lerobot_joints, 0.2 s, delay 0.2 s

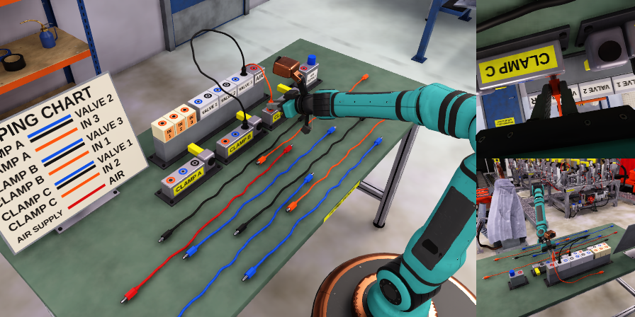R joints 14 -9 130 104 17 -113, 696 -92 82, 90 7 -42, -7 100 0, 17. Base. Camera -70 816 908, 53 -51 -67, -70 -72 0
{"j1.pos": 13.8, "j2.pos": -9.4, "j3.pos": 129.6, "j4.pos": 104.5, "j5.pos": 16.8, "j6.pos": -113.0, "grip.pos": 15, "forward.pos": 0.0, "left.pos": 0.0, "turn_left.pos": 0.0}

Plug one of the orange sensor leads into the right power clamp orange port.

{"j1.pos": 13.8, "j2.pos": -8.7, "j3.pos": 130.5, "j4.pos": 108.6, "j5.pos": 17.2, "j6.pos": -117.3, "grip.pos": 0, "forward.pos": 0.1, "left.pos": -0.1, "turn_left.pos": 0.0}
